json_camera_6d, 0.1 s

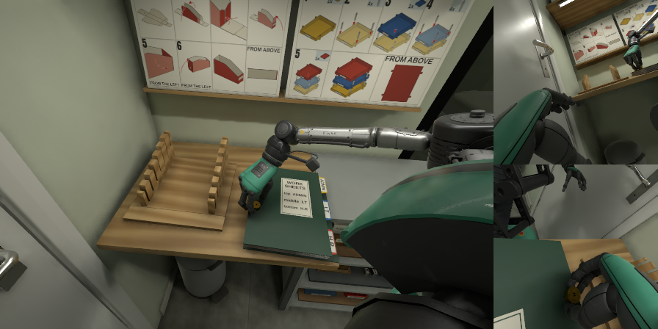R 25 115 628, -5 76 64, -78 37 -50, 20, tips 14 28 124, 25 64 125, 6 62 124, -10 43 56, -22 42 51. L -298 470 311, 24 -3 97, 14 99 0, 96, tips 15 12 123, 21 -106 124, 4 -106 125, -13 -107 122, -28 -104 102. Base. Head -38 36. Camera 1354, 5 -76 -64
{"right": {"position": [0.025, 0.115, 0.628], "rotation": [0.622, 0.529, -0.577, -0.781, 0.369, -0.504], "gripper": 0.020, "thumb": [0.014, 0.028, 0.124], "index": [0.025, 0.064, 0.125], "middle": [0.006, 0.062, 0.124], "ring": [-0.010, 0.043, 0.056], "little": [-0.022, 0.042, 0.051]}, "left": {"position": [-0.298, 0.470, 0.311], "rotation": [0.961, -0.139, -0.240, 0.142, 0.990, -0.004], "gripper": 0.096, "thumb": [0.015, 0.012, 0.123], "index": [0.021, -0.106, 0.124], "middle": [0.004, -0.106, 0.125], "ring": [-0.013, -0.107, 0.122], "little": [-0.028, -0.104, 0.102]}, "base": [0.000, 0.000, 0.000], "head": [-0.660, 0.636]}

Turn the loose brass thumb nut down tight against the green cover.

{"right": {"position": [0.025, 0.115, 0.627], "rotation": [0.898, 0.318, -0.305, -0.437, 0.560, -0.704], "gripper": 0.023, "thumb": [0.014, 0.026, 0.124], "index": [0.024, 0.065, 0.125], "middle": [0.006, 0.063, 0.124], "ring": [-0.011, 0.042, 0.056], "little": [-0.022, 0.042, 0.050]}, "left": {"position": [-0.298, 0.470, 0.311], "rotation": [0.961, -0.140, -0.240, 0.143, 0.990, -0.005], "gripper": 0.096, "thumb": [0.015, 0.012, 0.123], "index": [0.021, -0.106, 0.124], "middle": [0.004, -0.106, 0.125], "ring": [-0.013, -0.107, 0.122], "little": [-0.028, -0.104, 0.102]}, "base": [0.000, 0.000, 0.000], "head": [-0.659, 0.636]}
